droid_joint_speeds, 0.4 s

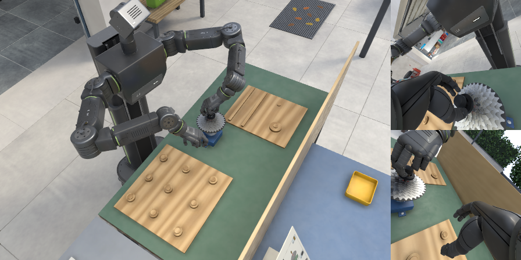R joints 101 47 -91 112 -98 60 -151, 513 -91 212, 0 0 -100, 76 65 0, 60, tips 12 3 105, 20 76 105, 5 76 105, -8 34 55, -18 33 50. L joints 105 41 -103 98 138 -75 -77, 438 95 191, -1 -2 -100, 58 82 -2, 33, tips 13 -16 104, 20 -61 105, 5 -62 105, -8 -34 50, -18 -33 45. Torso joints 717. Base. Camera 1067 -626 1259, -45 44 -78, 74 67 -4

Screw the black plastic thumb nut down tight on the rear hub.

[0.00, 0.00, 0.00, 0.00, 0.00, 0.00, 0.00, 0.26, 0.000, 0.000, 0.000, 0.000, 0.000, 0.000, 0.000, 0.000, 0.000, 0.000, 0.000, 0.000, 0.000, 0.000, 0.000, 0.19, 0.29, -0.18, 0.43, -0.26, 0.69, 0.94, 0.58, 0.000, -0.003, 0.001, 0.000, -0.002, 0.000, 0.000, 0.000, 0.000, 0.000, 0.000, 0.002, 0.000, 0.001, 0.006, 0.000, 0.000, 0.000, 0.000]
